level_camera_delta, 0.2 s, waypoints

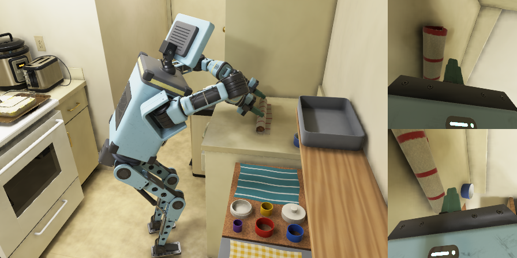R 332 784 1476, 83 53 -20, 52 -85 -12, 0. L 387 785 1706, 82 53 -20, 52 -84 -12, 0. Base. Camera 867, -2 50 86, 100 4 0

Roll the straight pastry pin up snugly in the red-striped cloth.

R500505500500500500501 L500504500500500500501 B500500500
